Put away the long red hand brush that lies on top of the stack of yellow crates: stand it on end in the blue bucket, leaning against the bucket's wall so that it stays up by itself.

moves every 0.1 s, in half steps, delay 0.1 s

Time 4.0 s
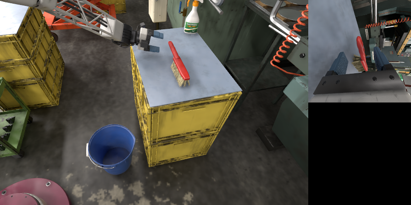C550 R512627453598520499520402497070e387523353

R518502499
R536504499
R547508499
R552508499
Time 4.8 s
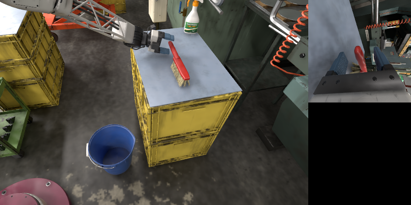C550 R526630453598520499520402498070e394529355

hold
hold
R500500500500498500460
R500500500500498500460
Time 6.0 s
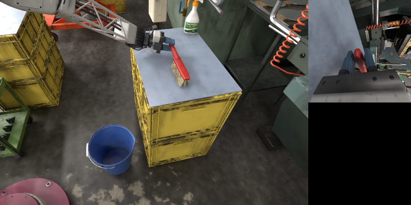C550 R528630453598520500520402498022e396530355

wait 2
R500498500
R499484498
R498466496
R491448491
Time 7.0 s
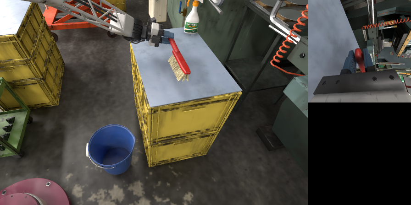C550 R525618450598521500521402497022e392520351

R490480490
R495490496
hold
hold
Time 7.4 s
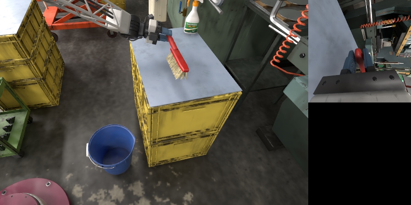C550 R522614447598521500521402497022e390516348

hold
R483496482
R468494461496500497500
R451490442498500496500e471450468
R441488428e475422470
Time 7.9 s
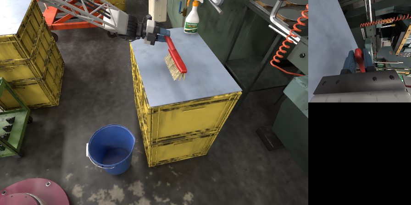C550 R520613445598520500520402497022e387514345

R434486420502500495500e475412470
R431488419503500494500e468430462
R430492417503502494500
R429494414504502491500
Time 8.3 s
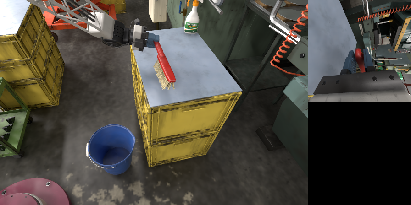C550 R505611427599517501517402494022e381498338

R429502414510504490500
R429510414516508491500
R430518417524510494500e463484461
R434522420528514494500e473482476
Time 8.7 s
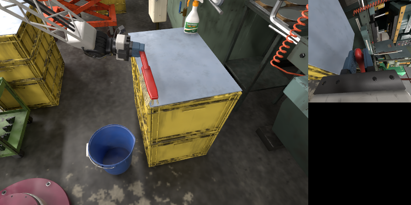C550 R490611409599512499511402485022e371492326

R440530426531516495500e479492482
R446538434532516496500e486496491
R449544439533516498500e497494504
R451552442533516498500e499500507
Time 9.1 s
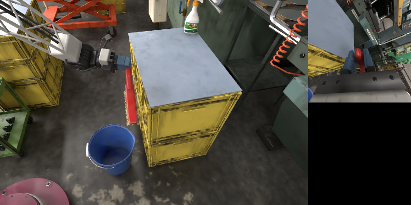C550 R477617392599510491506408460022e365490321

R455562445533516498500e509504518
R458570448532516501500e511512521
R462578450531518504500
R466586457531518504500
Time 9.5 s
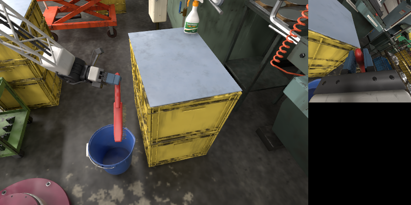C550 R467630380597514483500423437022e366491324

R469592464530518504500
R474594469531518506500
R480598475531518506500
R482600480529518507500
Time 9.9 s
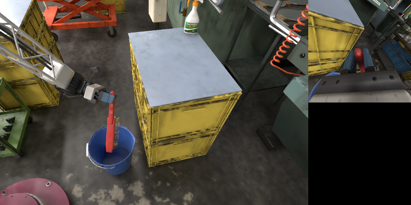C550 R460650372594523474492441420022e368500327

R484604483530520509500
R489604488530520509500
R491604491529520507500
R494604494529520507500
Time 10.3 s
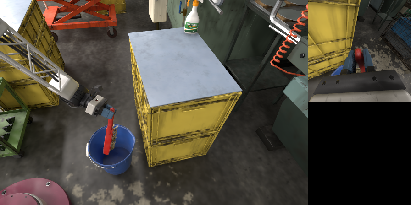C550 R457672369588535468482462409022e373513333

R495608496529520507500
R495608496526518506500
R495610496522514507500
R496612497516510505500e533576532
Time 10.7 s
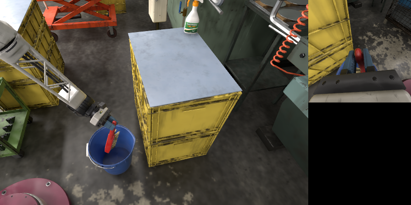C550 R456696368581547464469481407022e378528338

R496610497509506504500e533580537
R495604496504502503500e528580530
R496590497
R497576499
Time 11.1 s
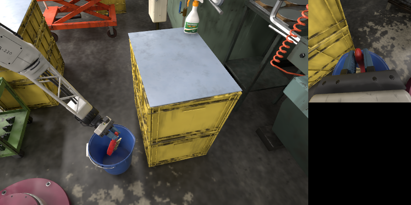C550 R455720367578551464464489407022e384546345

R498554501
R500532500e516522517
R500514500e515506515
R500504500
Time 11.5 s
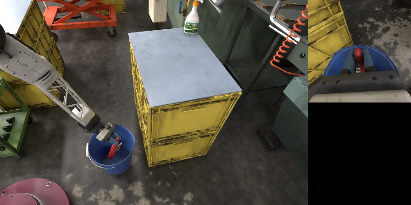C550 R455732367578551464464489407022e387557349

hold
R501498502501500502500
hold
hold
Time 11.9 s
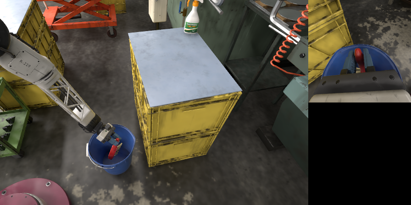C550 R455733367578552464464489407022e388557350

R511518499e520514512
R525540496e539530522
R532554492e543548516
R532560492e536556508
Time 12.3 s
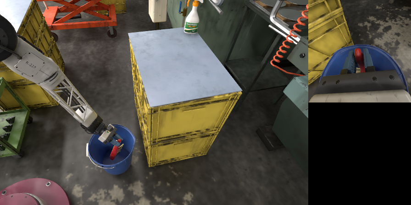C550 R458737366578552464464489407022e392560353

R530558493501500502500e538552511
R522552495e539544518
R517544498e528538514
R510538497e517534507
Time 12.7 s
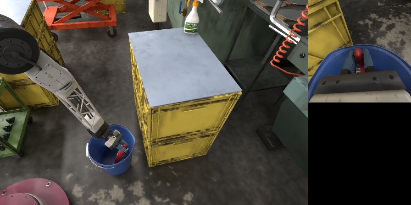C550 R464749365577552464464489407022e401571355

R505528497
R504518500
hold
hold
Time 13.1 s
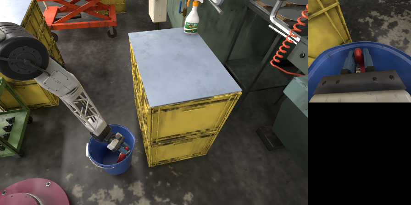C550 R466756364577552464464489407022e403578356

hold
R497500499500500500515
hold
R500500500
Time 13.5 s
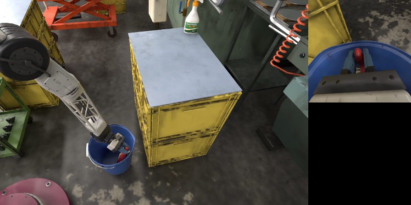C550 R466756364577552464464489407022e403578356

hold
hold
hold
R491494505
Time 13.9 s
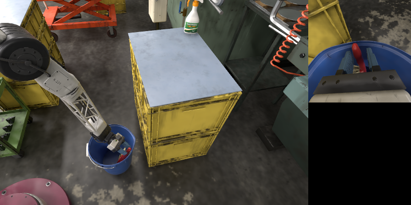C550 R466756364577552464464489407037e403578356

R478482510
R467462515500500500540
R461440516500500500540
R466420516500500500540
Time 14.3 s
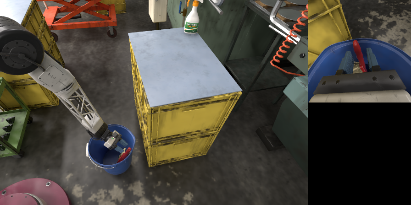C550 R460750367577552464465489407037e400573358

R473408510500502500540
R481402508500502500540
R483404507500500500540
R484414504498500501532
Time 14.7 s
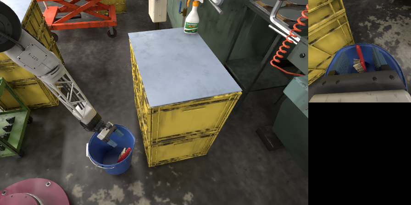C550 R455733369577553464464490407062e393555357

R486430503
R490448503
R495464503499500498500
R496480502
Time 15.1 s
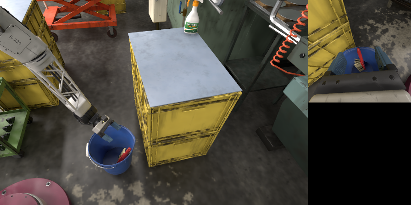C550 R452718370577553464464489407077e389540355

hold
hold
R502500499
hold
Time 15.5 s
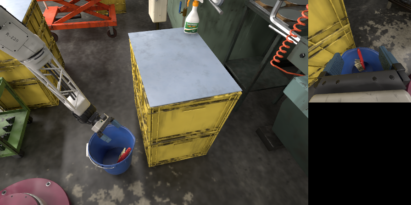C550 R452715370578552464464489407094e388538355

hold
hold
hold
hold
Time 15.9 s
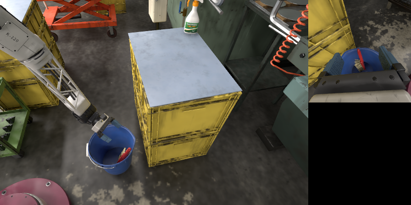C550 R452715370578552464464489407094e388538354

hold
hold
hold
hold
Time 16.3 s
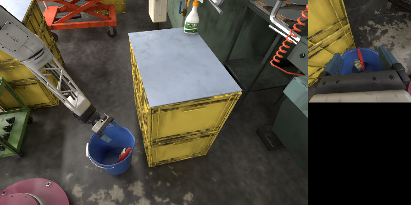C550 R452715370578552464464489407094e388538354

done
